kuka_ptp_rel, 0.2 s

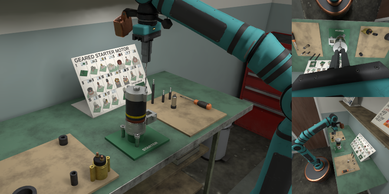R joints -3 -8 79 0 109 -3, 525 20 374, 0 0 -100, -9 100 0, 8. Base. Camera 8 739 654, 52 -73 -44, -80 -59 4

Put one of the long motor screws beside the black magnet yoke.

PTP_REL {A1 -0.02, A2 -0.50, A3 1.98, A4 0.00, A5 -1.48, A6 0.02}
GRIP(0.4)
